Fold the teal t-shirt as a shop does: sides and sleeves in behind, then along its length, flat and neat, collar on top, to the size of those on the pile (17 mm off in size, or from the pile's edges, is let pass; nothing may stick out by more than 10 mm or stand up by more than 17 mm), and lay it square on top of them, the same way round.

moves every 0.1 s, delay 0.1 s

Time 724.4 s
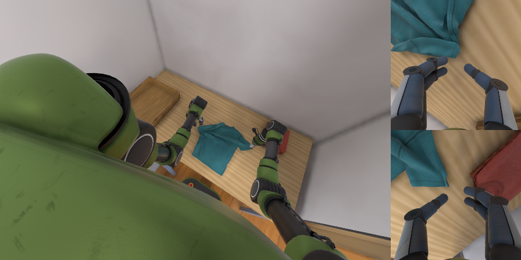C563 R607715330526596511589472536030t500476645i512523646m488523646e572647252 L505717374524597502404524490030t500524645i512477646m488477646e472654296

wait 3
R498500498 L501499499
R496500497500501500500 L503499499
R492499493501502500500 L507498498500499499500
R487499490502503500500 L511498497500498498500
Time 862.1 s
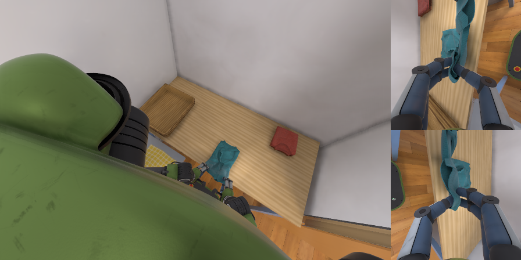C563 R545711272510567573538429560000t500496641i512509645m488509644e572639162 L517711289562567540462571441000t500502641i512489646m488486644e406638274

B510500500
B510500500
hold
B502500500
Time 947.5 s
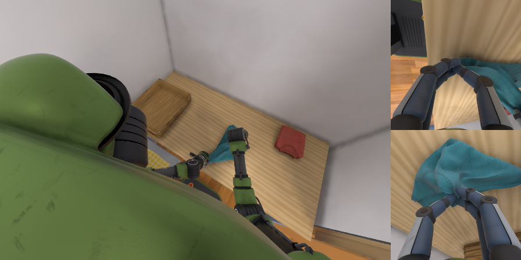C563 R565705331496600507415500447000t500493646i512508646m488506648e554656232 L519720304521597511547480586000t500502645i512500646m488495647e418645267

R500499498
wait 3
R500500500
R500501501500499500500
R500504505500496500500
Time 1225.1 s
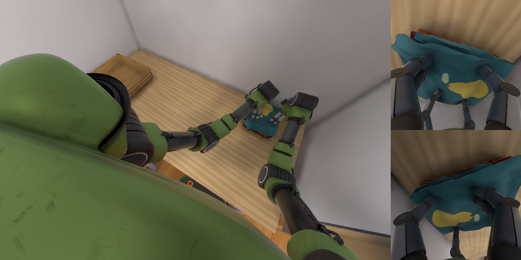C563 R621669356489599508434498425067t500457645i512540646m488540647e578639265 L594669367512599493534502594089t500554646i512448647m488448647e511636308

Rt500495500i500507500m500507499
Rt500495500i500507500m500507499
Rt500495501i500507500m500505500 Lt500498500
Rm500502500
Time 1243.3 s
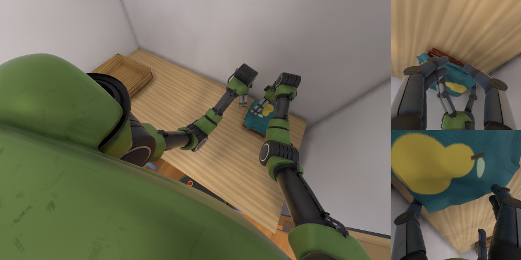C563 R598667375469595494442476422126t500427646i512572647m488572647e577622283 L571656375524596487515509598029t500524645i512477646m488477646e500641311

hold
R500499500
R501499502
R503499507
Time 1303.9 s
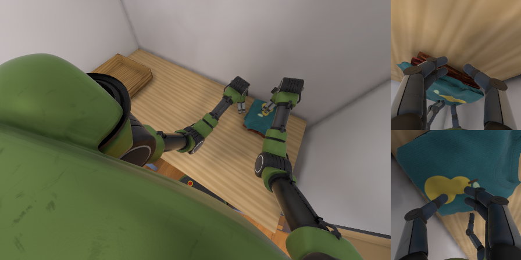C563 R608662368491599505431497428030t500476645i512523647m488523647e574632275 L575673375533593483515513598030t500524645i512477647m488477646e496644309

R498515499 L495499491
R499514499 L495499492
R500510499 L496499494
R500506499 L498499496
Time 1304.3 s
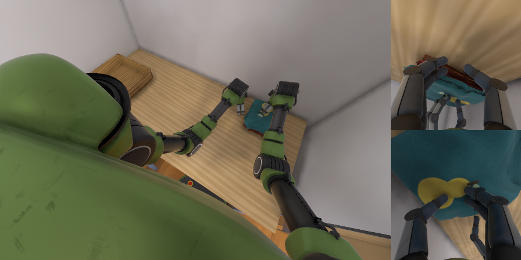C563 R607667368491599504431497428030t500476645i512523647m488523647e573633274 L573673372533593482515513598030t500524645i512477647m488477646e494645307

L501499497
L504499496
R500500498 L507499495
Ri500499500 L509499494
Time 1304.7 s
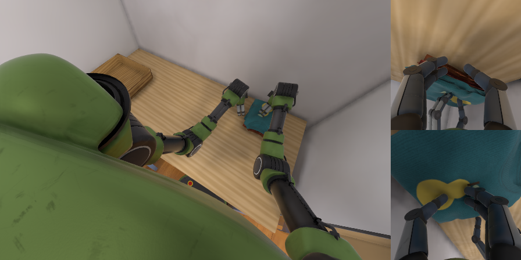C563 R607668368491599505431497428030t500476645i512523646m488523647e573633273 L574673371533593482515513598030t500524645i512477647m488477646e494646306

R500500497 L510499494
L510499494
L508500494
R500499498 L506500495
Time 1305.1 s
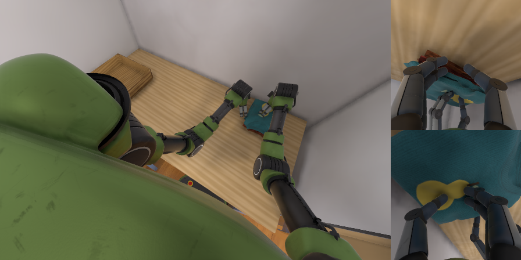C563 R607668368491599505431497428029t500476645i512522646m488523647e573634273 L577673370533593482515513598030t500524645i512477647m488477646e495645306

L504499497
Ri500501500
L500499499
Ri500501501 L498500500
L495500501
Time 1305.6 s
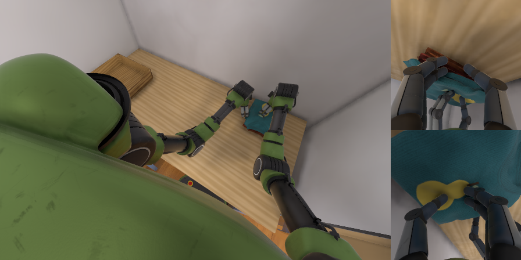C563 R607668368491599505431497428029t500476645i512523646m488523647e573634273 L579673369533593482515513598030t500524645i512477647m488477646e496645306

L492499503
L489499504
L487499505
L487500502
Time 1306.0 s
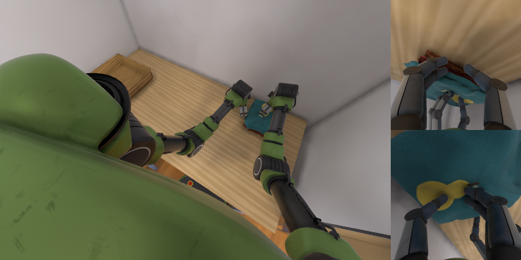C563 R607668368491599505431497428029t500476645i512523647m488523647e573634273 L577673370533593482515513598030t500524645i512477647m488477646e495645306

Ri500501500 L488499498
L489499492
L490499488
L492500486
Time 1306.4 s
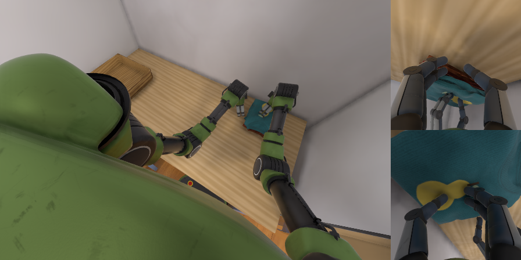C563 R607668368491599505431497428029t500476645i512523647m488523647e573634273 L573673370533593482515513598030t500524645i512477647m488477646e493647305

L496499487
Ri500501499 L502499488
L508499490
L512499491
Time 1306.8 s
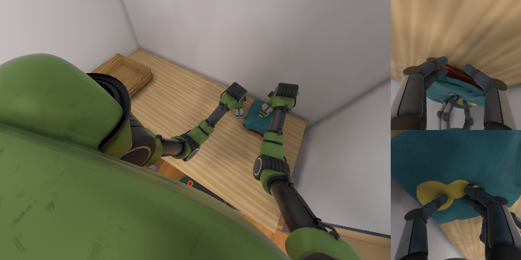C563 R607668368491599505431497428030t500476645i512523647m488523647e573634273 L571673366533593483515513598030t500524645i512477647m488477646e491648302

L513499492
Ri500500501 L512499493
L510499494
L507499495
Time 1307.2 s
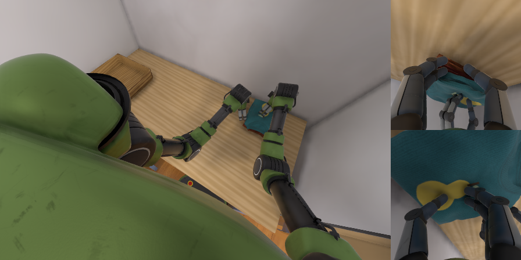C563 R607668368491599505431497428030t500476645i512523646m488523647e573634273 L575673363533593482515513598030t500524645i512477647m488477646e492648302

L504500496
hold
Lm500499501
R500499499 L499500499
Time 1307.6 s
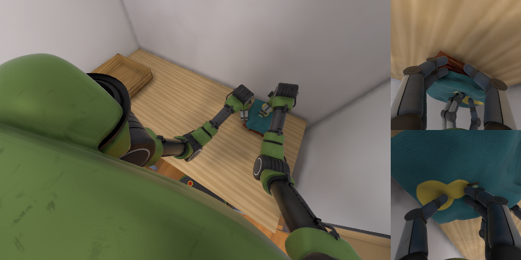C563 R607668368491599505431497428029t500476645i512523647m488523647e574634273 L577673362533593482515513598029t500524645i512477647m488478646e494648302

R500496499 L497500501m500498501
R500490499 L492500503m500498501
R500485499 L487499506
R503482496 L485498507
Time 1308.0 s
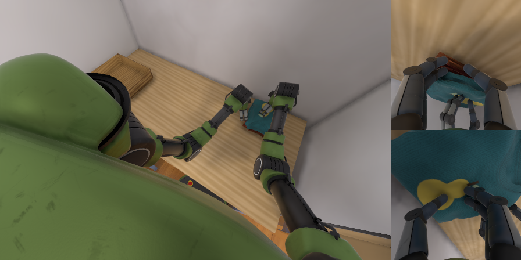C563 R607666368491599505431497428030t500476645i512523647m488523647e573633273 L575673363533593482515513598030t500524645i512477647m488477647e492648302

R507483493501501501500 L486496506
R513487487501501503500 L489495504m500501500
R518492484502502504500 L494493502
R521495481502502504500 L497493500
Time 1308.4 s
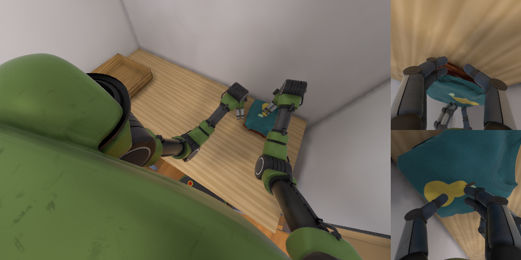C563 R610661365489599506430496428030t500476645i512523647m488523647e575633273 L571672365533593482515513598030t500524645i512477647m488477647e491648302

R522496480502502504500 L499493500
R523495480502502504500 L499493499
R522496480502501504500 L499493499
R522496480501501504500 L498493499
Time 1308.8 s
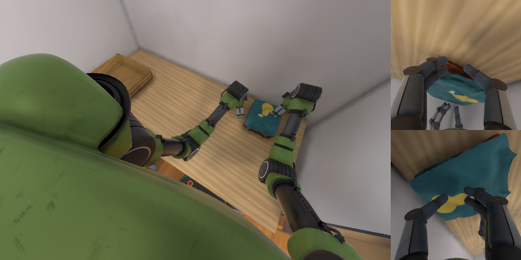C563 R618660359484598509429495430030t500476645i512523647m488523647e579635269 L571670365533593482515513598030t500524645i512477647m488477647e491648302

R522497480501502504500 L498493499
R522496481502502504500 L498493500
R522497481502502504500 L499493500
R520496483502502504500 L499493499
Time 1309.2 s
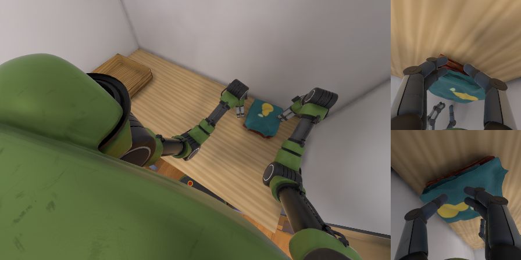C563 R626659352480597511428493431030t500476645i512523647m488523647e583636265 L570668365533593482515513598030t500524645i512477647m488477647e491648303

R517497485 L499494499
R511498489501501502500
R506499493
R502499497500500501500
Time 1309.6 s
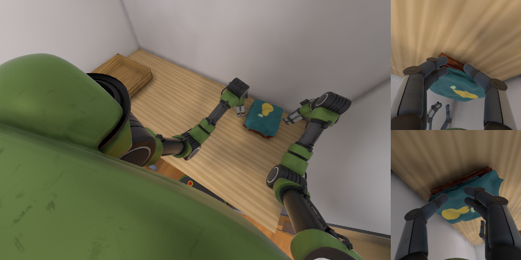C563 R631658347476596513427491432030t500476645i512523647m488523647e586637263 L570666365533593482515513598030t500524645i512477647m488477647e491648303

hold
L499499499
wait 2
L499499500
R500500499 L500500502
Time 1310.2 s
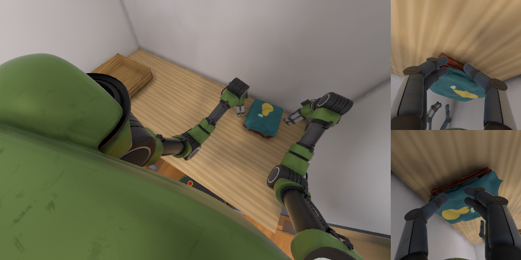C563 R631658347476596513427490432030t500476645i512523647m488523647e587637262 L570666365533593482515513598030t500524645i512477647m488477647e492648303

R501501499 L502500505
R503503499 L504501508
R504504500 L506502512
R505506500 L508503515
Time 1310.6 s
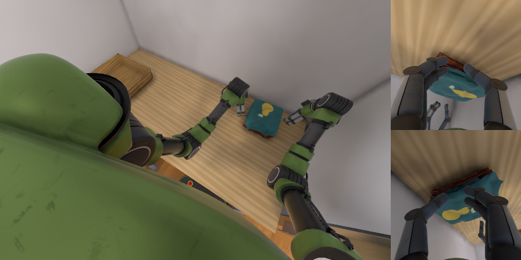C563 R632659347476596513427491432030t500476645i512523647m488523647e587637262 L571666367533593482515513598030t500524645i512477647m488477647e492647304

R506506500 L509504517501500499500
R506507500 L509504517
R507507500 L509504517
R506507500 L509504517
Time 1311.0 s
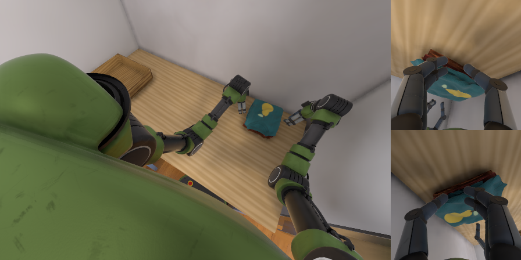C563 R634661347476596513427490432030t500476645i512523647m488523647e588636262 L574668372533593483515513598030t500524645i512477647m488477647e495645308

R506508500 L509504517
R505509500 L508505516500501500500
R503513500 L507505514
R501517499 L505507511
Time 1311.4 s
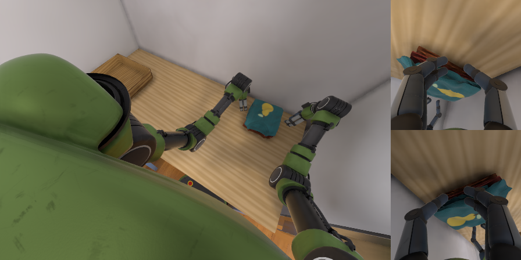C563 R637664347476596513427490432030t500476645i512523647m488523647e589636262 L577670378533593483516513598030t500524645i512477647m488477647e498642312

R499518499 L506507509
R498517500 L507507506
R494513502 L510504502
R491508504 L513502497
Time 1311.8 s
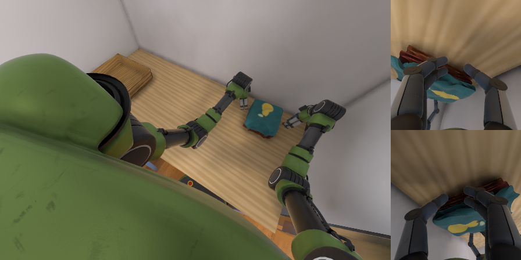C563 R637670348476596513427490432030t500476645i512523647m488523647e588637261 L580673382533593482516513598030t500524645i512477647m488477647e500639314

R490503504 L513500494
R490500504 L511499493
R493499502 L507499494
R495499501 L504499496
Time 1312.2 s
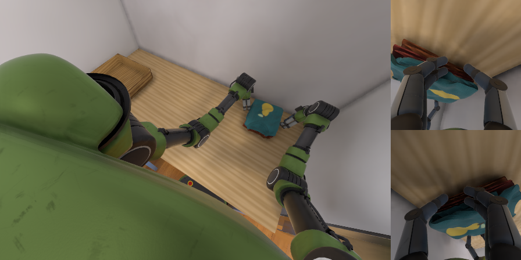C563 R634673349476596513427490432030t500476645i512523647m488523647e586638261 L584673381533593482516513598030t500524645i512477647m488477647e502638314

hold
Lm500499500
hold
R500499499 L499499500
R501499499 L497499501
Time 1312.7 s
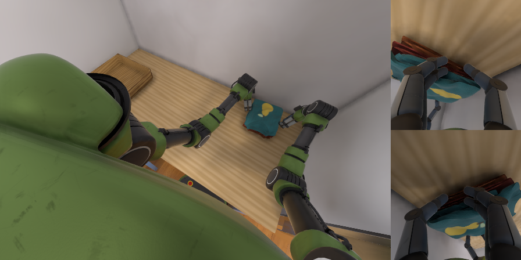C563 R633673350476596513427490432029t500476645i512523647m488523646e586638261 L586673380533593482516513598030t500524645i512477647m488478647e503638314

R502499498 L495499502
R504499497 L493499503
R505498496 L491499503
R506496495 L489497503
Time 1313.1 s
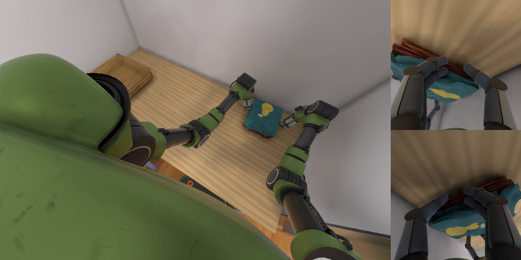C563 R634673349476596513427490432030t500476645i512523647m488523647e587638261 L584673381533593482516513598030t500524645i512477647m488477647e502638314

R505494494 L487495502
R503490493 L488491499
R500486493 L490488494
R497482493 L492485491
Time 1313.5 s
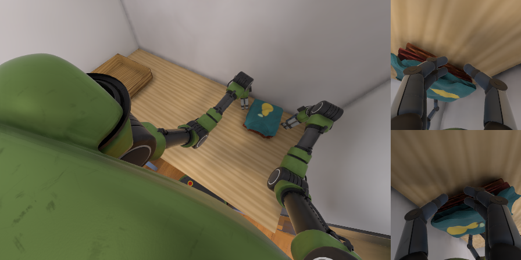C563 R636670347476596513427491432030t500476645i512523647m488523647e587638260 L580671381533593482516513598030t500524645i512477647m488477647e500639314

R495481493 L493483489
R494481493 L494484488
R493483493501500499500 L494485486501500500500
R489487492503499497500 L496488484505500501500
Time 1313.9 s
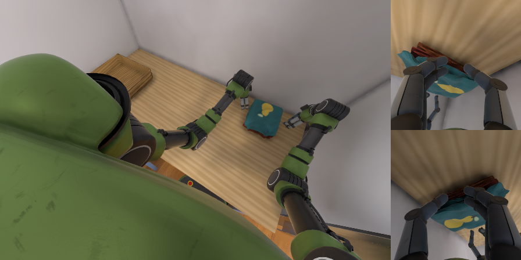C563 R635664345476596513427491432030t500476645i512523647m488523647e587638260 L578666378534593483516512598030t500524645i512477647m488477647e499641313

R486491492505499494500 L499490481509500501500
R482494491506499492500 L501493479511500501500
R481495492507499491500 L502494478512500501500
R481496492508499491500 L502495478512500501500
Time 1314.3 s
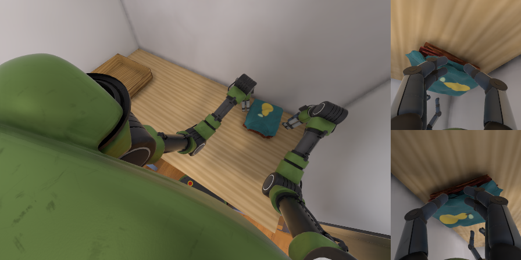C563 R629661342484597520427502431030t500476645i512523647m488523647e581644254 L578663371532594494516501599030t500524645i512477647m488477647e497645305

R481497492508499492500 L502495478513500501500
R481497492507499492500 L502496478513500501500
R481497492507500491500 L502496477513500501500
R480497492507500491500 L502495478513500501500
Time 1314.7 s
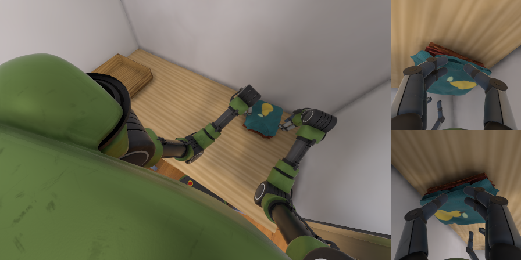C563 R624660340493596527429514431030t500476645i512523647m488523647e575648249 L579661365531595507516487598030t500524645i512477647m488477647e495648299

R480497492508499491500 L502495478512500501500
R480497492508499491500 L502496478512500501500
R481497492507499491500 L502496478512500501500
R482499493507499492500 L502498478512500501500
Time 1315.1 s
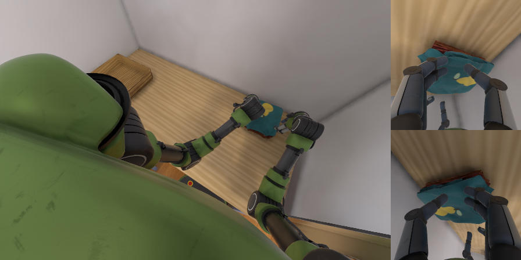C563 R618659338503593536431528433030t500476645i512523647m488523647e568652240 L580660358530593521516473595030t500524645i512477647m488477647e492650293

R483501494506499493500 L503500480511501501500
R485506495505500495500 L504505484508501501500
R487511498 L504509488
R491515499501500499500 L503514492
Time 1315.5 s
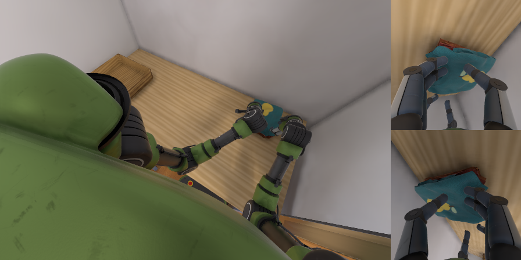C563 R612660336510590542434538435030t500476645i512523647m488523647e562655232 L581660352529590532517462591030t500524645i512477647m488477647e489652287

R494516500 L503515494
R496514499 L502514497
R498511499 L501512498
R499509499 L499509499
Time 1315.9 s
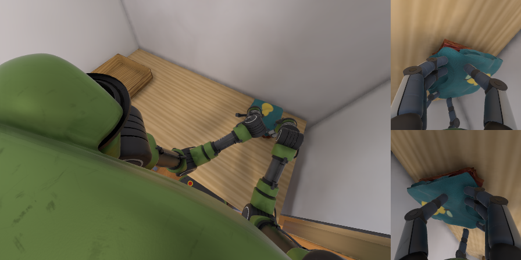C563 R611666336511590542435538435030t500476645i512523647m488523647e560656229 L582666350529590532517462591030t500524645i512477647m488477647e488653286

R499506499 L499507499
R499504500 L499504500
L499502500
hold
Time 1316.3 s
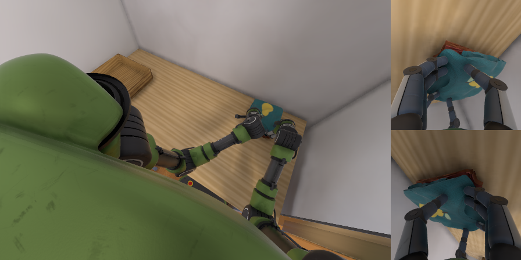C563 R611668336511590542435538435029t500476645i512523647m488523647e560656228 L582668350529590532517462591030t500524645i512477646m488477647e487653286

R500500499
hold
R500500500 L499501501
R500500501 L500500502
R500500502 L500500503499500500500i500500501
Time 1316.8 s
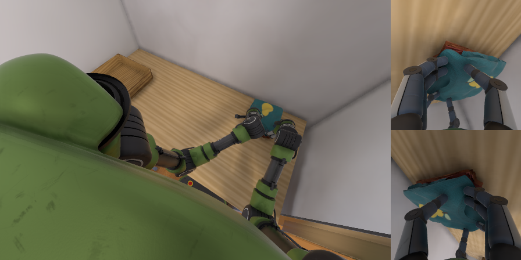C563 R611668337510590542435538435029t500476645i512523647m488523647e560656228 L582668350529590532517462591029t500524645i512477646m488477647e487653286

R500500503499500500500 L500500504
R500500504 L500500504499500501500
R500500504i500501500 L500501504499500501500
R501500503 L501501504i500499500
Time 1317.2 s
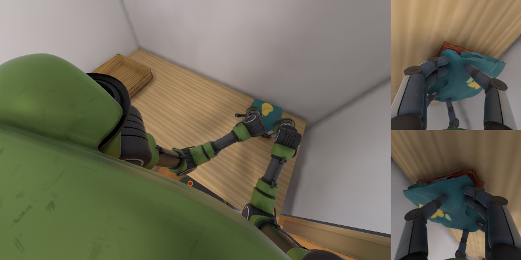C563 R611668338510590541435537434029t500476645i512522646m488523647e561656229 L582668352529591531518463591029t500524645i512478647m488477647e488653286

R501500503500500501500 L501501504499500500500
R501500503 L501500504499500500500
L500500504
R500500502
